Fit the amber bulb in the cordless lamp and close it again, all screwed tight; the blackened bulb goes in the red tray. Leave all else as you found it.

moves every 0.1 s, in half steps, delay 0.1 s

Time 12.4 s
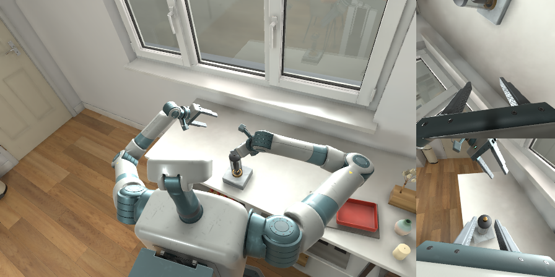C546 R495744455461575553581500559052e598714391 L463751518560571537425566495083e359734444

R489540513
R480556526
R472564535e466550514
R471562537500500500500e463546517
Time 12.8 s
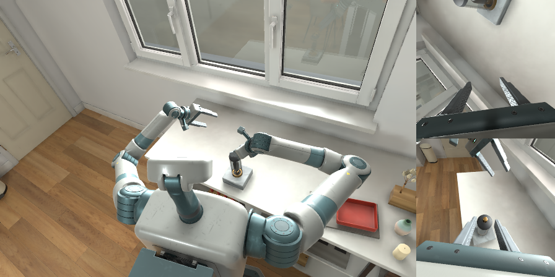C546 R492752459461575553581500559052e595719392 L463751518560571537425566495083e359734444

R477548529e470536513
R485530519e481524507
R492514509
hold
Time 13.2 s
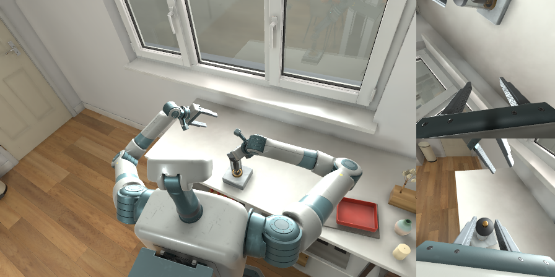C546 R489758463461576553581500559052e591723393 L463751518560571537425566495083e359734444

hold
R499500498500500500460
R501500498500500500460
R501498498500500500468
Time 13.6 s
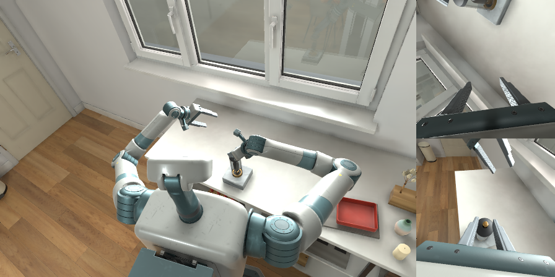C546 R489758463461575553581500559026e591724393 L463751518560571537425566495083e359734444

hold
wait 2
R501490498
R503480495
R511470487
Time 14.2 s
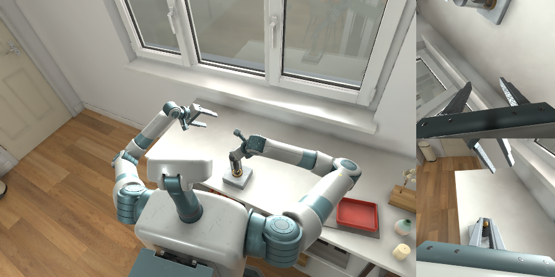C546 R489758463461576553581500559016e591724393 L463751518560571537425566495083e359734444

R523464473 L503496495502502501500
R544466450 L506498486504506507500
R567478427 L513498473506514515500
R584502408 L524500452509526531500
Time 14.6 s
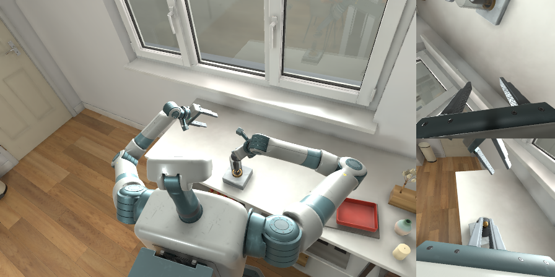C546 R493753459461575553581500559016e594720392 L463751517560571537424565497083e360734444

R594526399 L536502428513542544500
R592558401 L547504403514558558500
R586584407 L553506387515572567500
R574608417 L557506378511580570500
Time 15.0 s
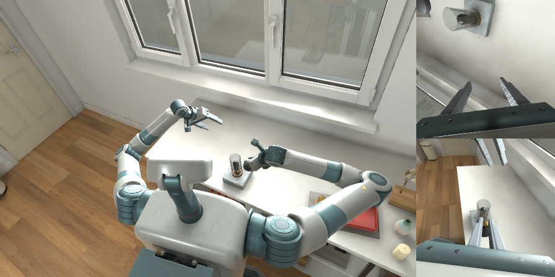C546 R507758444461575553581500559016e607720374 L469752506549582529413545520083e364730449

R565624428 L558508373507586569500
R555632439e523548383 L558508369502588564500
R544634450 L558508369496588559500e624430550
R531622462 L557514372492582552500e621412545
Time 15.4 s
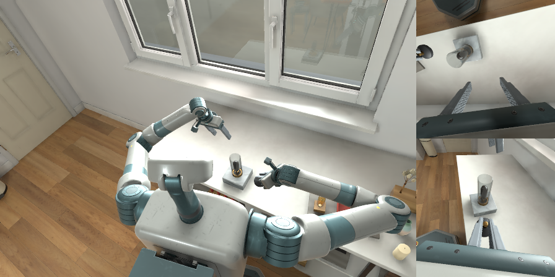C546 R518780433461575553581500559016e615729349 L480754484523596514425509566083e385718460

R518606474 L554520381488574545500e612408537
R508580485 L545526396487560535500e596426525
R504556491 L536530415489546526500e585458513
R499532496 L526526437490532517500
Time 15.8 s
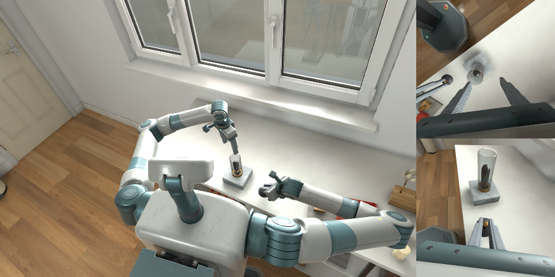C546 R521794430461575553581500559016e614733343 L487757468506600504450499587083e398708465

L517522456493520510500
hold
L502506487
hold
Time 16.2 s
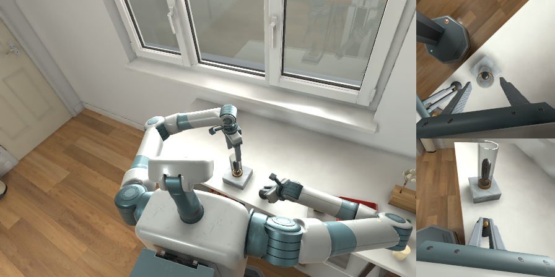C546 R521797430461575553581500559016e614735342 L490761462500600500460500592083e406706465

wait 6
R496498499 L496498499
hold
hold
L496498499
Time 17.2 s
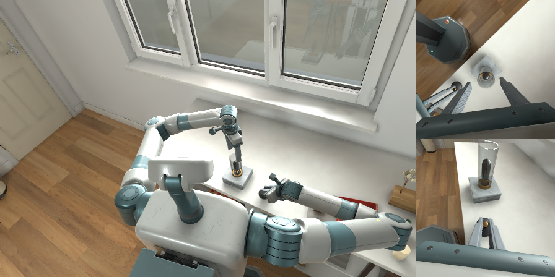C546 R521797430461575553581500559016e614735343 L490761461500600500460500592083e406706465

hold
hold
R498504499 L498510499
R498512499 L498522501
R498522499 L498546501
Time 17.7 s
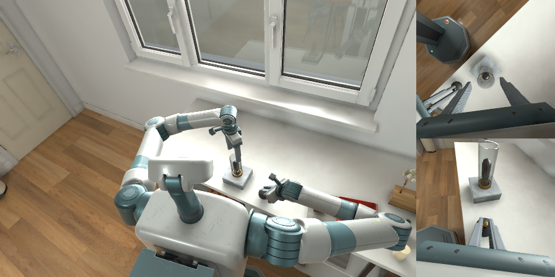C546 R521798430461575553581500559016e613736342 L490762461500600500460500592083e406707465

R498528501 L500566500
R498524501 L499582498
R498518501 L498588499
L498582499
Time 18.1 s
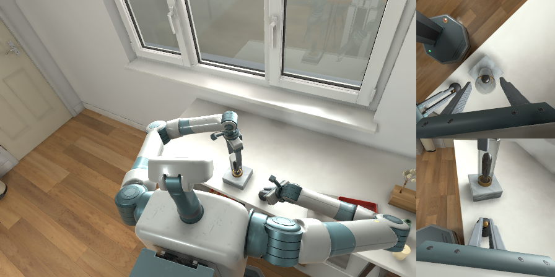C546 R521802430461575553581500559016e613737342 L490772462500600500460500592083e406712464

L498568499
L498548499
L498530499
hold
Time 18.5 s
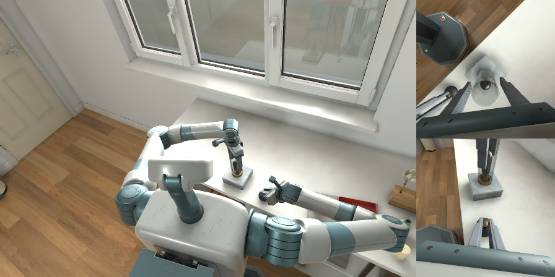C546 R521803430461575553581500559016e612738342 L490783462500600500460500592083e405719462

hold
hold
R498498499500500500536 L498500499502500499470
hold
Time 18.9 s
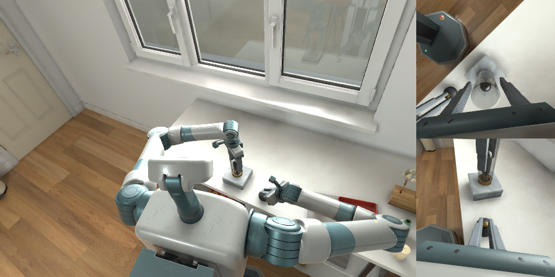C546 R521803430461575553581500559033e612738342 L490784462500600500460500592081e405719462

hold
hold
R499498498
L499498498500500500493
L499498498500500500504
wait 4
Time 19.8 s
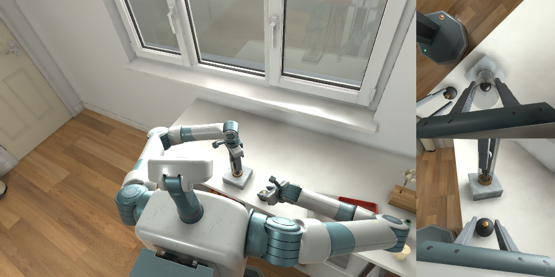C546 R521803430461575553581500559052e612738342 L490784462500600500460500592058e405719462

R501492496 L498498499500454500500
R502482491 L498498499500408500500
R506466486 L498498499500370500500
R511452480 L498498499500354500500
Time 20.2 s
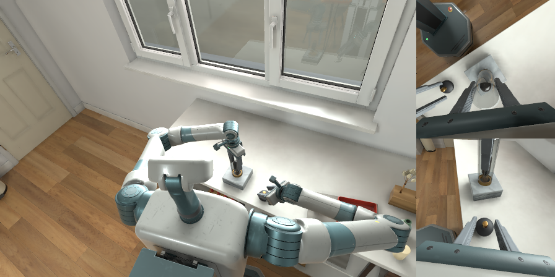C546 R521801429461575553581500559052e613736341 L490784462500600500430500572057e405722461

R516436475 L499498498500348500500
R519426472 L499498498500348500500
R518424470 L499498498500348500500
R517430472 L499498498500348500500
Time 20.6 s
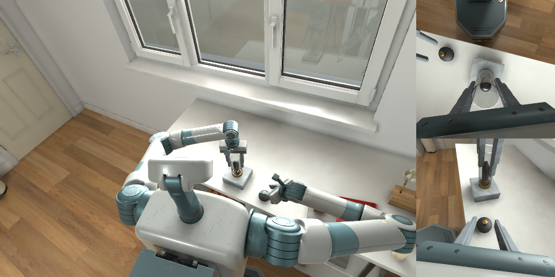C546 R524792425461575553581500559052e616731339 L490784462500600500400500507057e406726460

R514444475 L498498499500348500500
R508460483 L498498499500348500500
L498498499500348500500
R500488494 L498498499500348500500
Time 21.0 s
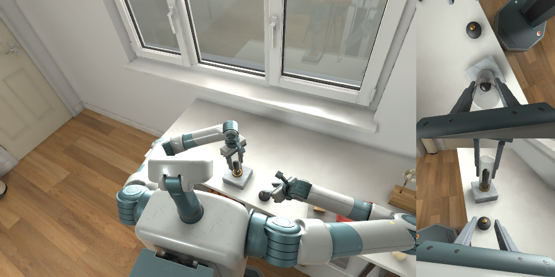C546 R526783422461575553581500559052e620724335 L490784462500600500435500424057e407734456

L498498499500348500500
L498498499500348500500
L498498499500348500500
L498498499500348500500
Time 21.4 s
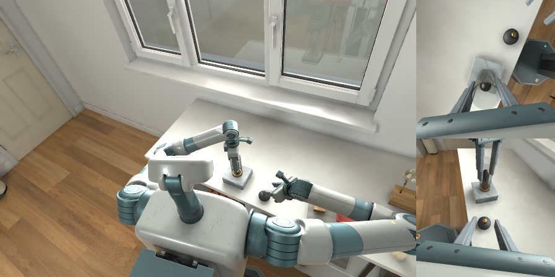C546 R527783422461575553581500559052e620723335 L490784462500600500512500401057e409741453

L498498499500346500500
L498498499500346500500e522536475
L498498499500348500500e515522485
L498498499500348500500e507508494
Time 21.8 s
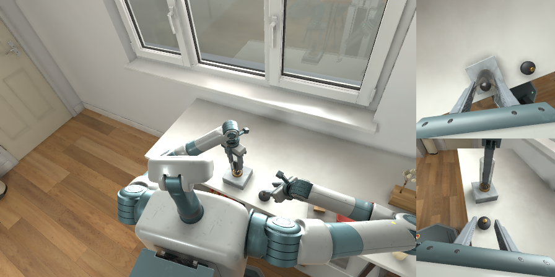C546 R527782422461575553581500559052e620723335 L490784462500600500582500443057e412748448

L498498499500348500500e504502499
L498498499500348500500e502500499
L498498499500348500500e504498501
L498498499500348500500e500498500
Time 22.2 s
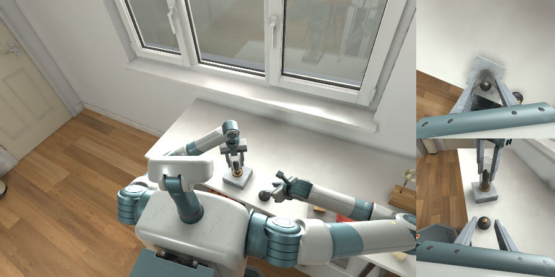C546 R527783422461575553581500559052e620723335 L490784462500600500599500511057e412748448

L498498499500348500500e500500500
L498498499500354500500e501498502
L498498499500394500500
L498498499500438500500
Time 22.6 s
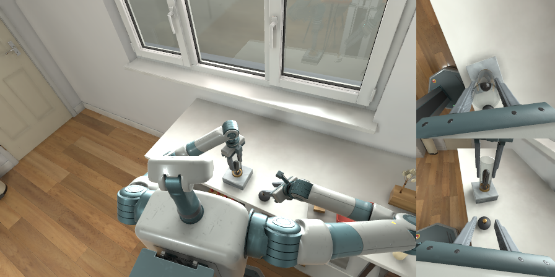C546 R527783422461575553581500559052e620724335 L490784462500600500555500584057e412748448

hold
hold
hold
hold
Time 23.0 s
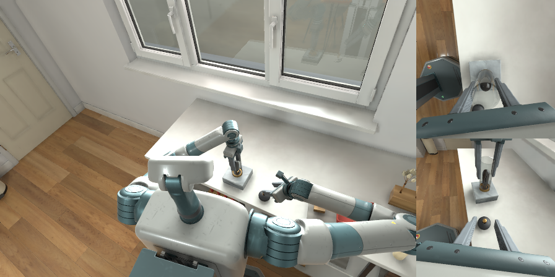C546 R527783422461575553581500559052e620724335 L490784462500600500545500589057e413748448

L498498499500500500510e496490507
L498498499500508500500e490476515
L498498499500544500500e473432543
L499498498500586500500e460386565
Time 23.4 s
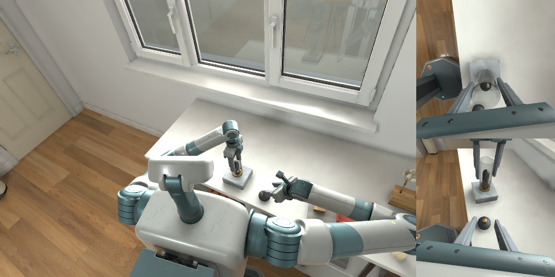C546 R527782422461575553581500559052e620724335 L490784462500600500547500588067e412747449

L498496499499616498500e462378565
L494498500498630499500
L493498498498634499500
L495498497498638501500e491452519
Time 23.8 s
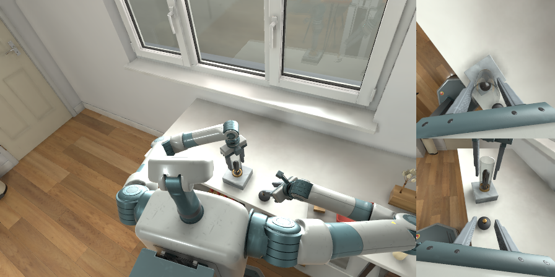C546 R527783422461575553581500559052e620723335 L490784462500600500593500537067e406729459

L498496499500638500500
L498498499500638500500
L498498499498638501500
L498498499498638501500
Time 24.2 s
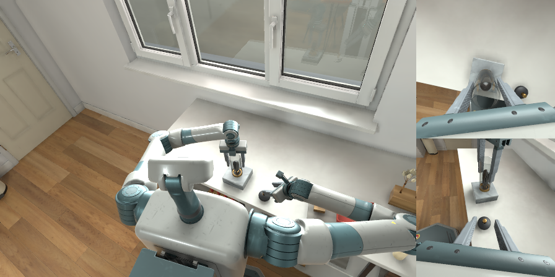C546 R527783422461575553581500559052e620723335 L490784462500600500596500472067e405724460

L498498499500638500500e499468511
L498498499500638500500
L498498499500638500500
L498498499500638500500
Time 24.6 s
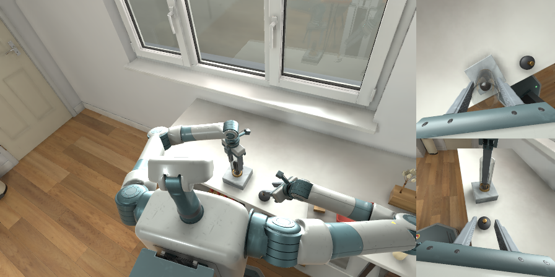C546 R527783422461575553581500559052e620723335 L490784462499600500543500410067e405718462

L498498499500638500500
L498498499500638500500e500470508
L498498499500638500500
L498498501500638500500e501484504
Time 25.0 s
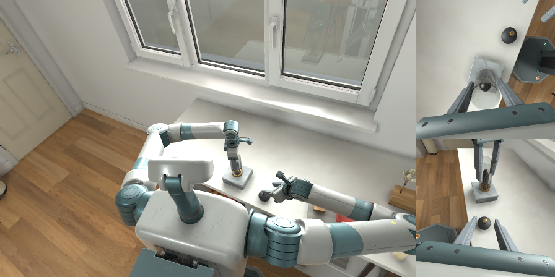C546 R527783422461575553581500559052e620723335 L490784462499600500478500402067e405715463

L498498499500638500500
L498498499500632500500
L498498499500596500500
L498498499500556500485
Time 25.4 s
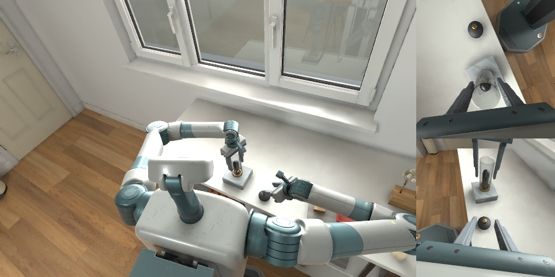C546 R527782422461575553581500559052e620723335 L490784462499600500415500447067e406711464

L498498499499522498500
hold
hold
L498498499500492500492
